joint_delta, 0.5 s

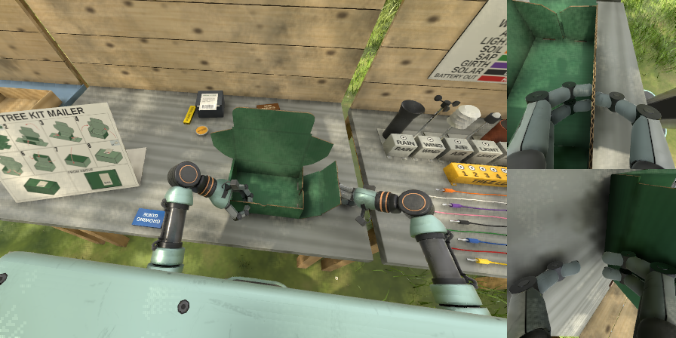R joints -8 31 102 79 -67 -83, 461 -217 36, 35 72 -60, 0 64 77, 28, tips 0 -23 129, 12 22 130, -12 22 130. L joints -6 -3 114 47 -102 13, 379 50 52, 1 -75 -66, -100 -1 -1, 0, tips 0 10 128, 12 -5 130, -12 -6 129. Torso joints 711. Base. Head 7 56. Camera 120 7 661, 55 7 -83, 12 -99 0

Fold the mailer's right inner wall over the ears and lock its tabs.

R561407526431400452516t500493500i500510500m500507500 L499501488497506492500t500487492i500512494m500509495 B500500500 E499500
